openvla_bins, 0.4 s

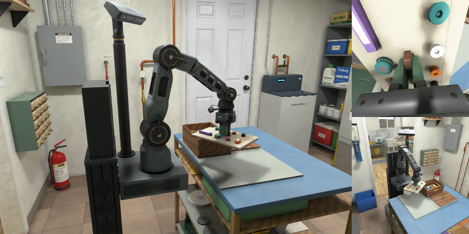R 239 73 1161, 1 97 26, 69 -20 70, 12. Base. Camera 561, -1 -96 -26

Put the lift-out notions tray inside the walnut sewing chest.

122 120 147 127 72 112 0 128 128 128
